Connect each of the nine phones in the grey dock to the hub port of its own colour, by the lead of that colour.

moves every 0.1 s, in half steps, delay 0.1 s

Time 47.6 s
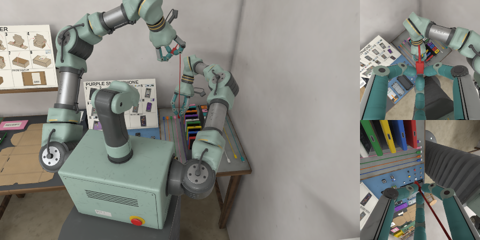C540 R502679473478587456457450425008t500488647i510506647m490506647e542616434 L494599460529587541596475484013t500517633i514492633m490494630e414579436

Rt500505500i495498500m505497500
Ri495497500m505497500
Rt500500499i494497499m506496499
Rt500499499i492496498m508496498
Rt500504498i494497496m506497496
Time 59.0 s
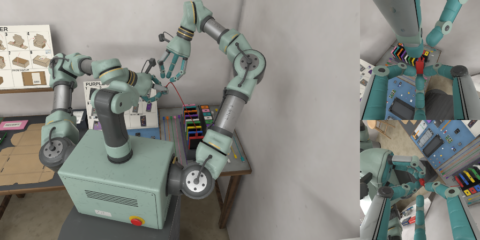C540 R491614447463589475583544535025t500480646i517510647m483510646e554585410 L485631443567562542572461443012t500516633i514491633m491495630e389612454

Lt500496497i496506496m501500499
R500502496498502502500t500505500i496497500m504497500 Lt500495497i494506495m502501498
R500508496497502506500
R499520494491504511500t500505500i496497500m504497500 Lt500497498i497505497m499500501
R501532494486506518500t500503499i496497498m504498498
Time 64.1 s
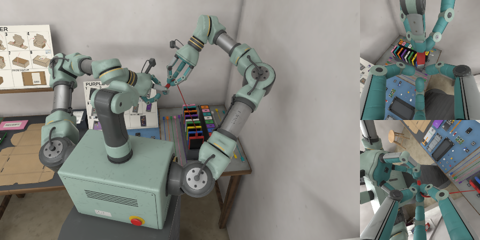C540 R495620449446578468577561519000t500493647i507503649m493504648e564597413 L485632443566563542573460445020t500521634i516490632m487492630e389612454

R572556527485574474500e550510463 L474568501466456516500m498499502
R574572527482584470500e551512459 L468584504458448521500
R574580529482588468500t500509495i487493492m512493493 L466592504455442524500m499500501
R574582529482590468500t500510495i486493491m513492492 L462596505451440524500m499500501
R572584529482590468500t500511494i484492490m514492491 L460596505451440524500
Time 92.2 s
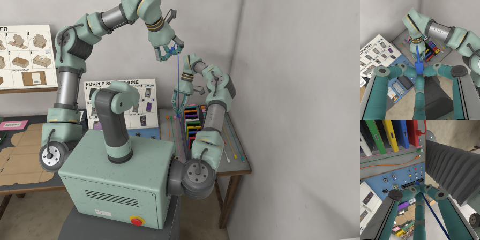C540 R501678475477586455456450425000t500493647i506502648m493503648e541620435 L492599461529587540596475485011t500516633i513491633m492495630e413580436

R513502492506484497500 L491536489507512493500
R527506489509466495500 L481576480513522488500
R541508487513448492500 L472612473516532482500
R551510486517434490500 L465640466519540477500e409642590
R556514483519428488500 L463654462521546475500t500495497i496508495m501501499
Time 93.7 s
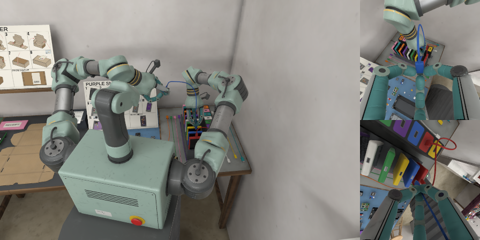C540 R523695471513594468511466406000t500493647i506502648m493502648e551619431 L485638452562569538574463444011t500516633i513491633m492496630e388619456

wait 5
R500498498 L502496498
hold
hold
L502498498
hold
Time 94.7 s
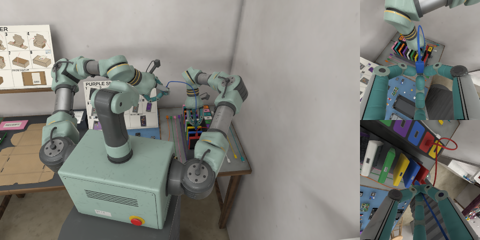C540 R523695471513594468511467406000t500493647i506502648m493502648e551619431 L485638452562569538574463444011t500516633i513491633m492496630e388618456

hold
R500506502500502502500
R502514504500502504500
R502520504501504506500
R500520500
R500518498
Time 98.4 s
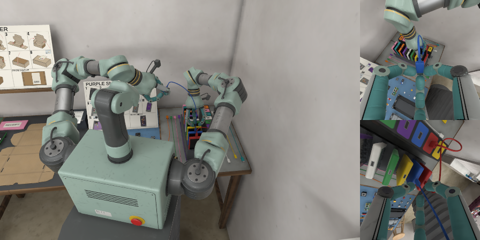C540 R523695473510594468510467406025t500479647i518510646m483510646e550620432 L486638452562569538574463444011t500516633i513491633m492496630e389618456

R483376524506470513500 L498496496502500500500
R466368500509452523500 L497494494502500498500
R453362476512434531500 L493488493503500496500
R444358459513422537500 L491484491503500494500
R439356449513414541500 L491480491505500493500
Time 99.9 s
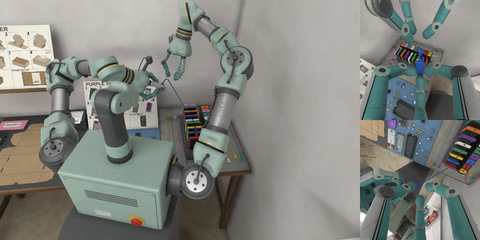C540 R494618460475595482597525497024t500480647i517510646m483510646e545584414 L482632450568561542571460442011t500516633i513492633m492496629e383618455

R462444467510440529500
R479500478506462519500 Li496507496m499499501
R495542489 Lt500495497i497506497
R503556496500492504500
R508550497
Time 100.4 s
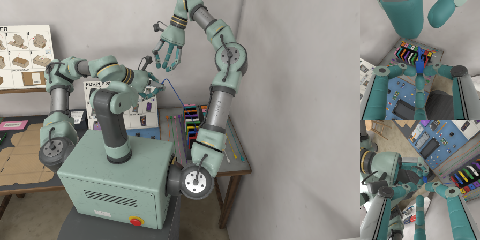C540 R486608454466591476585540534024t500480647i517510646m483510646e542582413 L482631450568560542571460442011t500516633i513491633m493496629e383618455

R503530496 Li495507496m501500500
Lt500494496i494507495m501501499
Li494508495m502501499
Lt500495497i496507496m500500501
Li497506496m498499501
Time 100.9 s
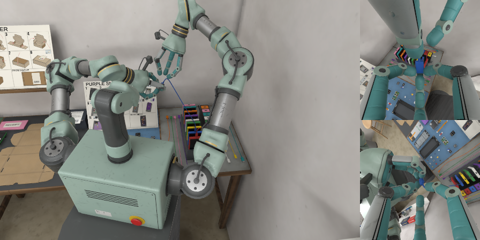C540 R487615454466591476584541535024t500480647i517510646m483510646e546586415 L482632450568561542571460442010t500516633i513491634m493496629e383618455

hold
hold
Li496507496m501500500
R500502496498500502500t500505500i496497500m503498500 Lt500494496i494508495m502501499
R499510494497502506500
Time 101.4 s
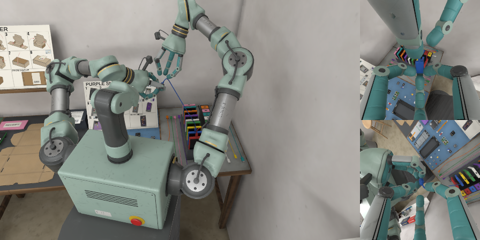C540 R487615454466591476584541535024t500480647i517510646m483510646e546586415 L482632450568561541571460442011t500516633i513491633m492495629e383618455

R499522494491504511500m504498500 Lt500495497i496507496m499500501
R499534494488508516500t500502499m501499499 Li497506497
R499538494484508518500t500505498i495497498m505497498
R499536492486508518500t500501500i499499500m501499500 Lt500496497m499499501
R499526492490506513500t500503499i495497498m504497499 Li496507496
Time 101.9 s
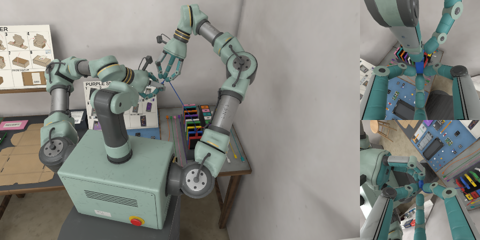C540 R487619454459587472582548530014t500486646i513507646m487508645e551591417 L482632450568561542571460442011t500516633i513491633m493496629e383618455

R499514492495504509500t500506498i493496496m507496497 Lt500495497i495508496m501500500
Rt500498501i502501501m499500501 Li494508495m501501499
hold
Rt500501502i500500503m500500503 Li496506496m498499501
Lt500495497
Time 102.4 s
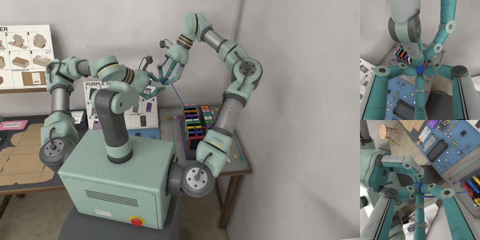C540 R487623453453583470580554526009t500487646i510506645m489506645e555596418 L482632450568561542571460442010t500516633i513491633m494496629e383618455

Rt500505500i496498500m504498500
Rt500506500i495497500m505497500
Rt500506500i495497500m505497500 Lm500500501
Rt500506499i499499499m505497499 Li495507496m501500500
R498500496t500508499m501500499 L500496496t500494496i494508495m502501499
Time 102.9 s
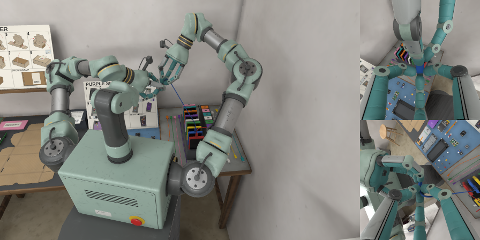C540 R487623453453583470580554526002t500492648i508505648m492504648e555596418 L482632450568561541571460442011t500516633i513491633m492495630e383618455

Rt500507497i492494496m507496496 Lt500495497i495508496m501500500
Rt500509495i487492494m511493494 Li496507496m499499501
Rt500507495i488492494m511493494 Li495508495
Rt500508495i487492493m512493493 Lt500494496i495509494m501500500
Rt500509495i486492492m513493493 Lt500493496i494510494m501501499
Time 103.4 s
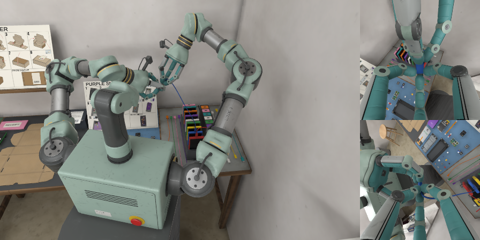C540 R487623453453583470580554526000t500495648i508505648m492504648e555596418 L482632450568561542571460442010t500516633i513491633m493496629e383618455

Rt500510494i485492491m515492491 Lt500497498i497505497
Rt500511494i484491491m516492491 Lt500500499i500500501m499500500
Lt500502500i501499500m498499501
Lt500503500i503499500m496498501
Rt500509495i486493492m513492492 Lt500504500i504498500m496497501
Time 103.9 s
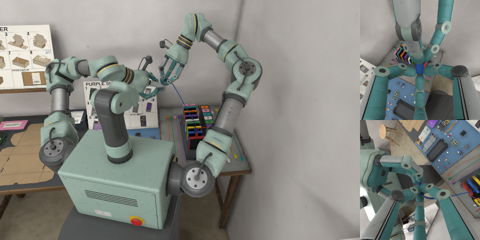C540 R486623453453583470580554526000t500495647i508503648m493504648e555596418 L482631450568560542571460442011t500517633i513490634m493496629e383618455

Rt500508496i487495493m511493494 Lm496497501
Li502499500m496497501
Rm511493493
Lm497498502
hold
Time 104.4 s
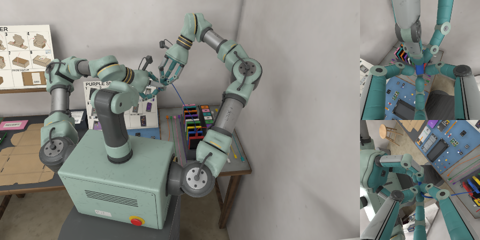C540 R486623453453583470580554526000t500495648i508503648m493504648e555596418 L482631450568561542571460442020t500520633i516489633m489493628e383618455

hold
hold
R502492498
R506486499 Lm500499501
R515476506500504500500 Lm499499501
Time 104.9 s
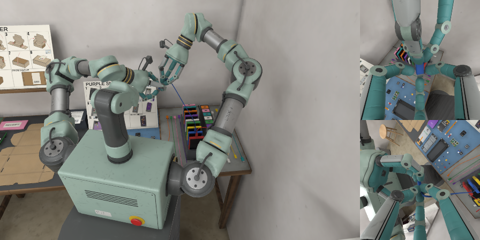C540 R487622453453583470580554526000t500495648i508503648m493504648e555596418 L482631450568561542571460442021t500521633i516489633m487492630e383618455

R530470514498508498500 L500502496498498500500t500499500i500501500m498499502
R545480521495524493500 L496512497492490503500m497499502
R558506527492542487500 L489530495483480508500i500501499
R568536530489564479500e543506476 L483550492473466513500t500499500
R576562531487578475500 L479570491464454519500i500501499
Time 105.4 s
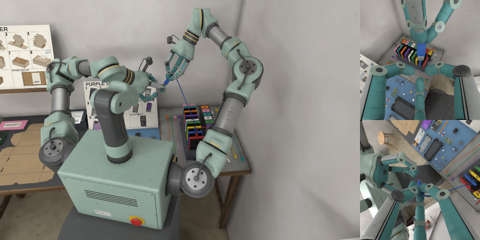C540 R493620457453584474585552513000t500495648i508503648m493504648e556594416 L481634450564564542575459448022t500520633i516490633m485491632e384618455

R582576530487586473500 L475584491456446522500
R582584530486590471500 L473590491453442524500
R581588532484592472500 L471592492451440524500m499500500
R579586534484592472500 L469594492451440524500
R577586535484594472500 L467594492451440524500
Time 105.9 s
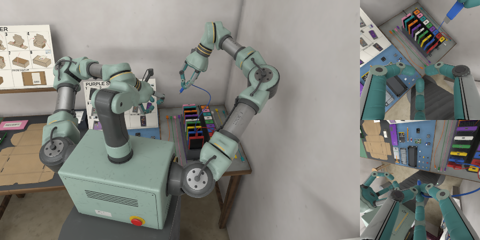C540 R509635464459591491584534459000t500495648i508503648m493504648e567598411 L475651449539584539592462490022t500519633i517490632m484491632e391617456

R577586535484592470500t500509495i486494492m512493492 L467594494453440524500
R577586533484592470500i487494493m511493493 L467594494453440524500
R577586535484592470500 L467594494453442524500
R577586535486592469500t500508496 L469592494453444524500e512580517
R577586535486594469500 L469586496456448522500e507576511
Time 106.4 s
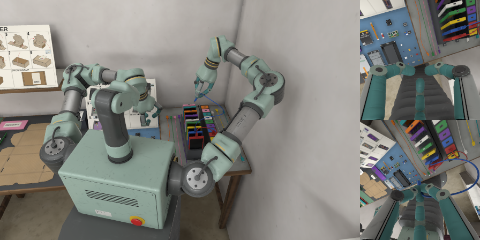C540 R525653472475597502548514414000t500495648i508503648m493504648e573602409 L469670447512597519591481537022t500519633i517490632m484491632e397625459

R577586537486594469500e483518526 L475570495464456519500e503568508
R575586537484594470500e474522535 L481548496475470513500
R573586535486588471500e471526542 L489526495487482508500
R566590530487580473500 L494510497494492503500
R553600524489564479500
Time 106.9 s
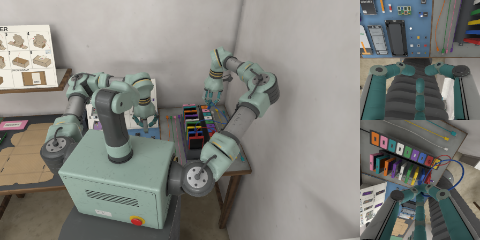C540 R540670480496600500491500400000t500495648i508503648m493504648e570605413 L465682446500600500580500560022t500519633i517490632m484491632e398636461

R536608516494544485500
R519614508497526492500
R508614501
R502602498
R500580496
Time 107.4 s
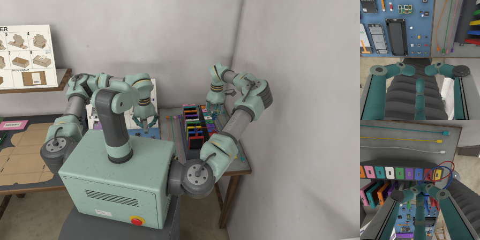C540 R547692482503600496466498406000t500495648i508503648m493504648e569615419 L464682446500600500580500561022t500519633i517490632m484491632e398637461

R498552498
R498528498
hold
hold
hold
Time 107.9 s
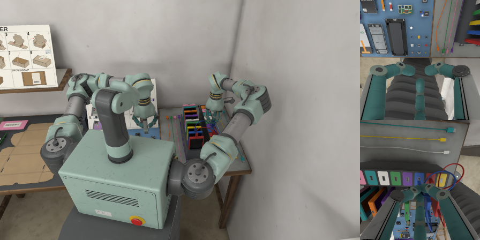C540 R547701482503600496466498406000t500495648i508503648m493504648e570622421 L464682446500600500580500561022t500519633i517490632m484491632e398637461

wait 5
R500506500490502501500
R500516502482506502500
R496522502482506504500
R494522501486504504500
R494518499
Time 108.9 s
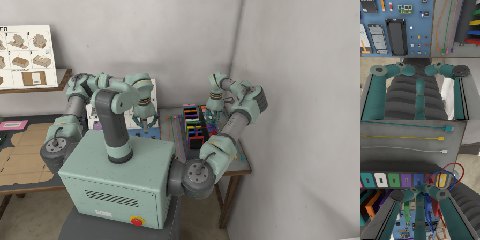C540 R547703483502599490464491407000t500495648i508503648m493504648e567624424 L464682446500600500580500561022t500519633i517490632m484491632e398637461

R496516497
R497514494
R500512496
R500512496t500510495i486494492m513492492 L498498498
R500510498t500511494i485493491m514492491
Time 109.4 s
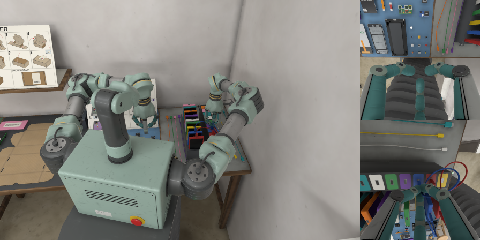C540 R546706483501599487463488408000t500495648i508503648m493504648e565627425 L464682446500600500580500561022t500519633i517490632m484491632e398637461

Ri484492490m515491491
hold
hold
R499512494
R501518492
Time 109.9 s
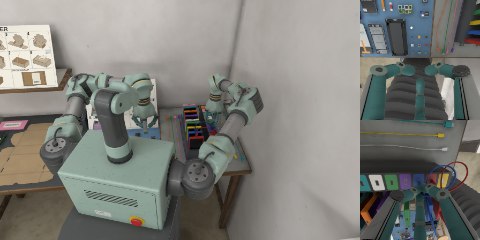C540 R546706483501599487463488408000t500495648i508503648m493504648e565627425 L464682446500600500580500561022t500519633i517490632m484491632e397637461

R501522492
R501524494
R501520496
hold
hold
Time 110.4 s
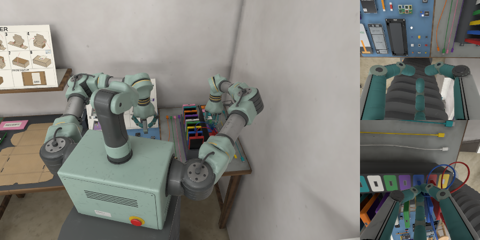C540 R546707483501599487463489408000t500495647i508503648m493505648e566628425 L464682446500600500580500561022t500519633i517490632m484491632e397637461

hold
R501522494
R501526494
hold
hold
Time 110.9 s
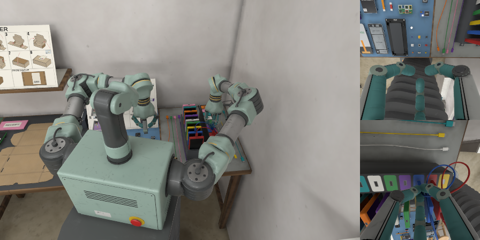C540 R546707483501599488463489408000t500495647i508503648m493504648e566628425 L464682446500600500580500561022t500519633i517490632m484491632e397637461

hold
R501520494 L492492513498494498500t500498499i499501499m502501499
R501516494i484493491m514491491 L479484529496486499500t500496498i496503498m505502498
R500506496t500505496i489496493m509495494 L455468560493470495500t500499499i499501499m501500499
R498500496t500495498i499502496m499500497 L432456587489456493500t500497498i496502498m504502498
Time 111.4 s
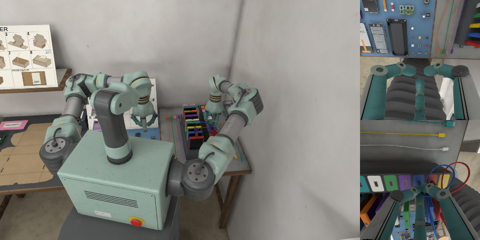C540 R547707483500599487463488408000t500495647i509503648m493504648e565628425 L462681449501600499577500564017t500517632i515492631m486492631e396637461

R498498496500500498500t500489499i506506498m492504499 L415444609487444492500t500501501i501499502m498499502
R498494496t500488500i506506499m491505500 L404438621487438490500i501499502
Ri507506500m490505501 L401436625487434490500m498499502
Ri503503501m495502501 L397434626487434490500
R500486496t500499500i501501500m499500500 L397434626485434490500
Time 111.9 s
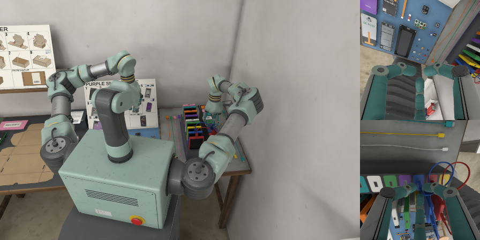C540 R546707483501599487463488408019t500482646i515509646m485509646e566627425 L447671470509599492548503587018t500517632i515491633m485491633e378633456

R500476496t500495500i504502500m497502500 L399436626485434492500
R500458498t500487500i511506500m490506500 L408440618487438492500
R500440498t500480500i518510500m482511500 L418448605489446493500
R500424496t500477500i521512500m479512500 L439460576493460495500
R500414496m484509500 L461472545496474497500
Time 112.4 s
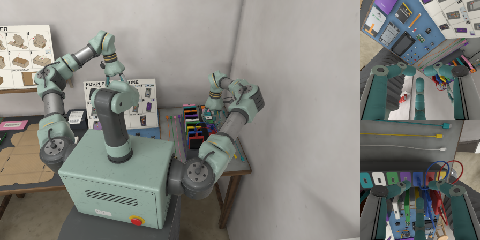C540 R546701483501599487463489408049t500467647i527516646m472516647e566624425 L429660493519597487510511599018t500517632i515491633m485491633e371626452

R499410494i509505500 L480484521
R500408496
R495406495 L498496500
R491408491
R482408486
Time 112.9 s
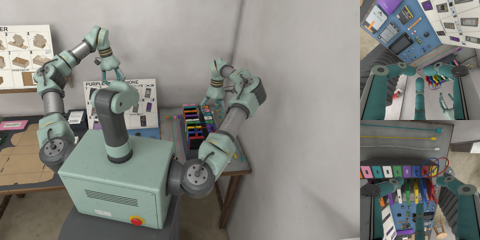C540 R546684483501599487463489408076t500454647i539523646m460523647e564615422 L425657498521597487502512599018t500517633i515491633m485491633e372623452

R476408483
R469406482
R467406478t500504500i496498500m504498500
R460408473t500512500i490494500m511494500
R449408462498500502500t500512500i490494500
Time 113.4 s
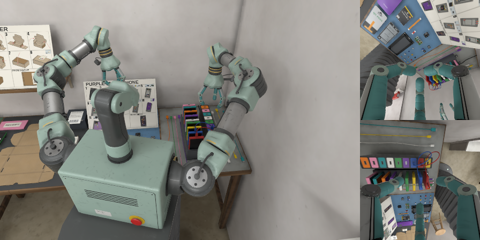C540 R541666480501599487463489408072t500456647i538522647m462522647e561604419 L425657498521597488502512599018t500517633i515491633m485491633e372623452

R429408446496498502500t500512500i490494500m510494500
R411406431495498505500t500503499i496498499m504498499
R395406418495496505500t500503500i498499500m503499500
R388406411493496505500t500502499i498499499m503499499
R384406408493496505500t500506499i494496498m507496498
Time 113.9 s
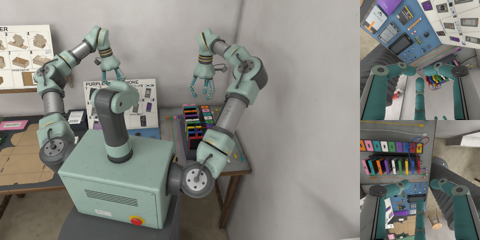C540 R526649469499599485465486408048t500468646i528516646m473516646e558593414 L425657498521597488502512599018t500517633i515491633m485491633e372623452

R384406408493496505500t500501500i499499500m501499500
R384406408493496505500t500503499i496498499m504497499e448442474
R384406408493496505500t500498501i501501501m498501501
R383406406493496505500i501501501m498501501
R383406406493496505500
